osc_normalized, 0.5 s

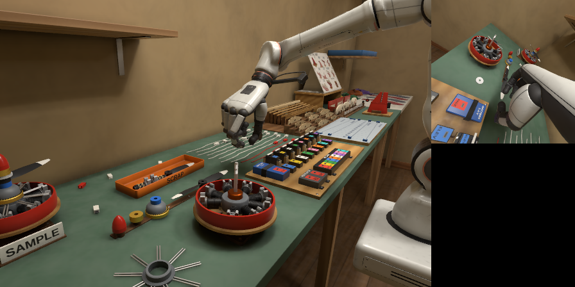R 518 149 85, 3 0 -100, 13 99 0, 13, tips 24 43 154, 25 91 156, 9 62 105, -14 57 94, -30 56 85. Base. Camera 111 821 334, 59 -76 -29, -79 -62 1

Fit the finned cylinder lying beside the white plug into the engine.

[0.273, -0.347, -0.019, 0.000, -0.001, -0.563, 0.81, 0.000, 0.000, 0.000, 0.000, 0.000, 0.000, 0.000, 0.000, 0.000, 0.000, 0.000, 0.000, 0.000, 0.000, 0.000, 0.000, 0.000, 0.000]
